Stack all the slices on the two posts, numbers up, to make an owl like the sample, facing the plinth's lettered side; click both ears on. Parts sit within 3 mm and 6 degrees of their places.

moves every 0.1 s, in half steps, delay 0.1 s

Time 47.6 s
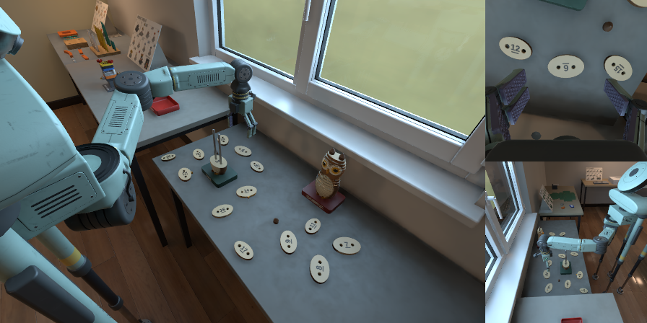C541 R497646465500600499422501562103e418581420

R510580513
R503542505
hold
hold
hold
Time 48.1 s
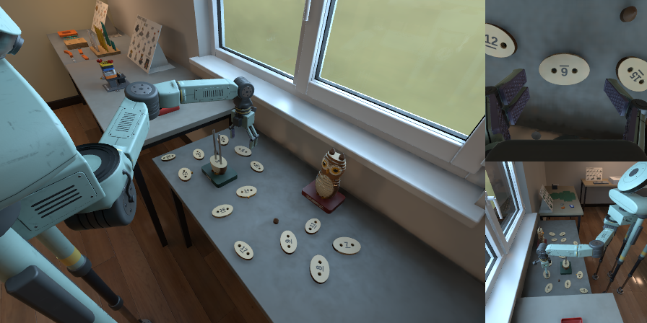C541 R499660468500600500420500560103e421590422

R502530497
R502558494
R501562496
R501546498500500500479
R500524500
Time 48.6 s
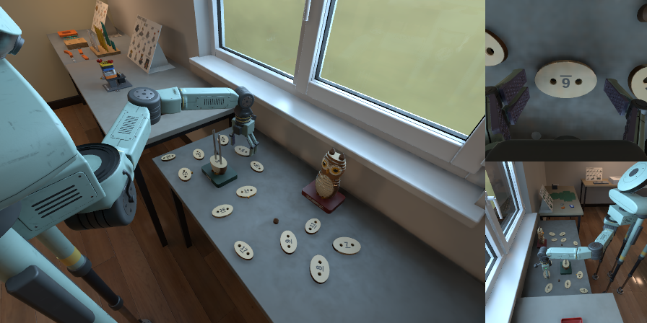C541 R499670467500600500420500560103e421594422

hold
hold
hold
R500500500
hold
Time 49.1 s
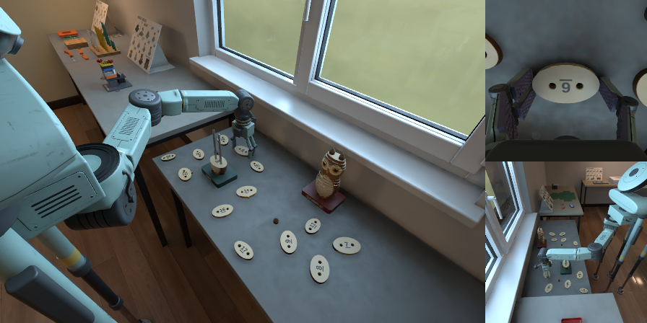C541 R499672467500600500420500560088e422596422

R500500500500500500492
hold
hold
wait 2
R498472499
R497438495500502500500
